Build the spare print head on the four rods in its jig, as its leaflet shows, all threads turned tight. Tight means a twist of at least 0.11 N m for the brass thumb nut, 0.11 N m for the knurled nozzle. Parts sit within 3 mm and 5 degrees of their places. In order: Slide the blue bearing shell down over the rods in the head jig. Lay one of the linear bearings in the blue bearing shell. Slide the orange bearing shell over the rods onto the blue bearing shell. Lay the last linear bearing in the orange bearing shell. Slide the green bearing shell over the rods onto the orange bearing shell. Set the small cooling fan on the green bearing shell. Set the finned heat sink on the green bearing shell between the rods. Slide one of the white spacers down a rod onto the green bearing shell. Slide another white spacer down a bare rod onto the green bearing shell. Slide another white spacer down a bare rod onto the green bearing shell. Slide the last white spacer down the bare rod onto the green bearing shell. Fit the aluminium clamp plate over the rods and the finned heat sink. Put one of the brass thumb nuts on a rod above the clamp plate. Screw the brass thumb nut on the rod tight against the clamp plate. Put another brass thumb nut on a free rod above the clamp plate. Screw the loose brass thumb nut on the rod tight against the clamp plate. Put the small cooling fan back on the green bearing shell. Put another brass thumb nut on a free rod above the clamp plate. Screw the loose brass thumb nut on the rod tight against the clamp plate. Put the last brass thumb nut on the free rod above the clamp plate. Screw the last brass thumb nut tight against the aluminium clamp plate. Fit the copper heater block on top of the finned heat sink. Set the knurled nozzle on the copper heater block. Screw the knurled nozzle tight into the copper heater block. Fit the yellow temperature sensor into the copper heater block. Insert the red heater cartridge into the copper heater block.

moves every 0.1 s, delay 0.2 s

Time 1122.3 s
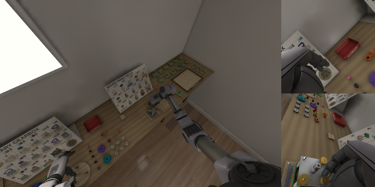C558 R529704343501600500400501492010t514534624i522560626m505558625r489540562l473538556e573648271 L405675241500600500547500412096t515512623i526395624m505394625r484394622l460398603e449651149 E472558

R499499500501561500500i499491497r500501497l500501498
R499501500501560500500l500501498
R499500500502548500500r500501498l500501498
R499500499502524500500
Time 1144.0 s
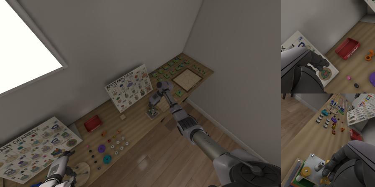C558 R529704343499600500414500449012t515533624i522560625m505559625r489540565l473538559e564641282 L405675241500600500547500412096t515512623i526395624m505394625r484394622l460398603e449651149 E472558

R500500497500557500500t501508498i500496499m500496499r500500497l500500498
R499500498501561501500t501510497i500495498m500494497l500500498
R498499499501561501500t501511497r500500497l500500498
R499499500501560501500i500495498m500493497l500501498
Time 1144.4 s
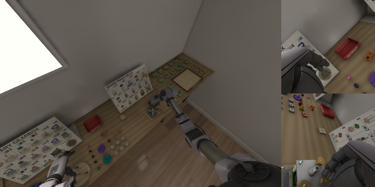C558 R529704343501600500401501514011t515534624i522560625m505559626r489540561l473538555e574649268 L405675241500600500547500412096t515512623i526395624m505394625r484394622l460398603e449651149 E472558

R499500500501561500500r500501497l500501498
R499501500501556500500l500501498
R499501500501535500500l500501498
R499500500501514499500r500501499
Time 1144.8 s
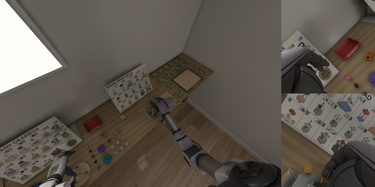C558 R529704343500600499448501585010t515534624i522560624m505559625r488541557l473539553e570656248 L405675241500600500547500412096t515512623i526395624m505394625r484394622l460398603e449651149 E472558

R500500501501503499500
Rt502507498i500498500m500495498r500502499l500501499
hold
R500500500500499500500t501506499m500496499
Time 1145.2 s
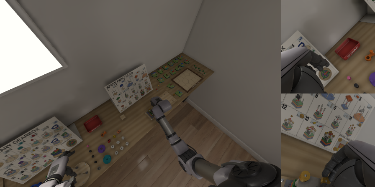C558 R529704343500600500467500595010t514534624i522559624m505559625r488542556l472540551e563657243 L405675241500600500547500412096t515512623i526395624m505394625r484394622l460398603e449651149 E472558

R500501500500494500500t500502499i500499499m500499499r500499500
R500500500500486500500t499500500i500500499m500501500l500499501
R501499500499469500500i500501500
R501498500499453500500t500499500i500501500m500501500
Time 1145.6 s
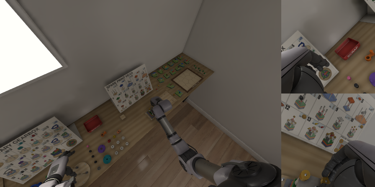C558 R529704343500600501461500592012t515533624i522560624m505559625r488542556l472540550e564657244 L405675241500600500547500412096t515512623i526395624m505394625r484394622l460398603e449651149 E472558

R502497501500445500500i500501500m500501500
R501498500500444501500t500497500i500502500m500503500
R500499500499444501500
R500499501499443501500m500503500r500500501l500500501
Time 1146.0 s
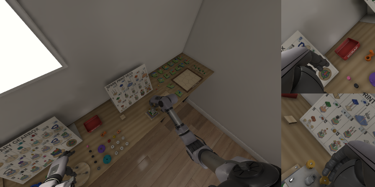C558 R529703343501600501412501547015t515532624i522562625m505561625r488542556l472539551e575654254 L405675241500600500547500412096t515512623i526395624m505394625r484394622l460398603e449651149 E472558

R500500502499443501500i500501500m500502500r500499505l500499503
R501502502499447501500m500502500r500498506l500499505
R500501501499467501500t501499500r500499506
R500500499499487500500r500499504l500499504
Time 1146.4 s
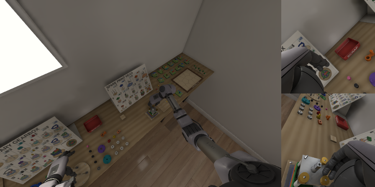C558 R529704343500600501406500466019t514530624i522564625m505564625r488541559l473539554e571646275 L405675241500600500547500412096t515512623i526395624m505394625r484394622l460398603e449651149 E472558

R501500498i500501500r500500503
Rr500500502
Rr500500502l500500501
Rl500500501
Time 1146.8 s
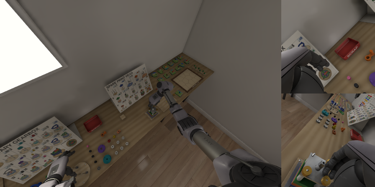C558 R529704343499600500415499448021t515529624i522564625m505565625r489540564l473538558e564641282 L405675241500600500547500412096t515512623i526395624m505394625r484394622l460398603e449651149 E472558

Rt500503500i500498500m500496500
Rt500504500i500497500m500495500
Rt500504500m500495500
Rt500504500i500497500m500495500
Rt500504500i500497500m500500499
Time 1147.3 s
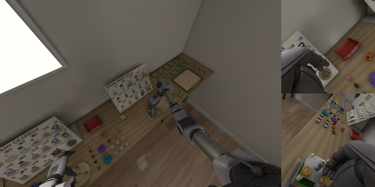C558 R529704343499600500414500448017t515531624i522563625m505562625r489540566l473538559e564641282 L405675241500600500547500412096t515512623i526395624m505394625r484394622l460398603e449651149 E472558

Rt500499500i500497500m500501499
Rt500502499i500501500m500497499
Rt500507498i500498499m500493499r500500498l500500499
Rm500494499r500500497l500500497
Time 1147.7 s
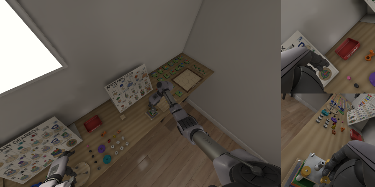C558 R529704343499600500414500448013t515533624i522561625m505561625r489540566l473538559e564641282 L405675241500600500547500412096t515512623i526395624m505394625r484394622l460398603e449651149 E472558

Rt501508498i500496499m500495498r500500497
R500500500500513500500t501508498r500500497l500500498
R500500499500537499500m500495498r500500497l500500498
R500499498500554499500t501510497i500496499m500495498r500500497l500500498
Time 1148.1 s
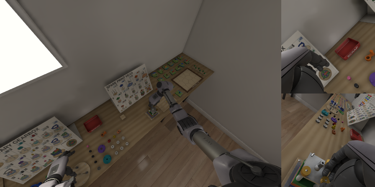C558 R529704343499600500413500450010t515534624i522561625m505559625r489540563l473538557e564641282 L405675241500600500547500412096t515512623i526395624m505394625r484394622l460398603e449651149 E472558

R499499498501561500500i500495499r500500497l500500498
R498499499501561501500t502512496i500494498m500494497r500501497l500501498
R498499499501561501500m500493497l500501498
R499500500501560501500r500501498l500501498
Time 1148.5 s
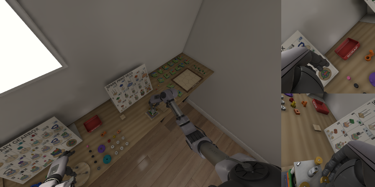C558 R529704343501600500403501525010t515535624i522561625m505559625r489540559l473538554e575650266 L405675241500600500547500412096t515512623i526395624m505394625r484394622l460398603e449651149 E472558

R499501500501560500500r500501499l500501498
R498501500502548500500
R498500500502524499500t502512496r500501499l500501499
hold
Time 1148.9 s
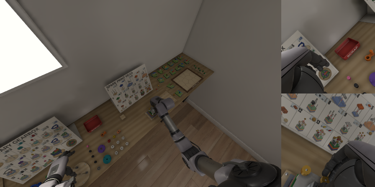C558 R529704343500600499456501590009t515535624i522561625m505558625r488542557l472539551e568656247 L405675241500600500547500412096t515512623i526395624m505394625r484394622l460398603e449651149 E472558

hold
R500500500500500500500
R500500500500497500500t501506498i500497499m500497499
R499500500500492500500t499500500i500500501m500499500
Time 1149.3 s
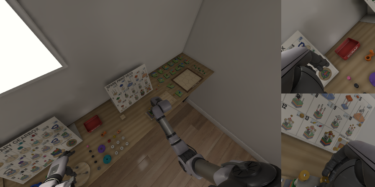C558 R529704343501600501467500594009t515535624i522561625m505558625r488542556l472540551e563657243 L405675241500600500547500412096t515512623i526395624m505394625r484394622l460398603e449651149 E472558

R500499500500478500500t500499500i500501500m500501500
R501498500499461500500
R501498500499450500500t500499500i500501500m500501500
R501498500500445501500i500501500m500502500
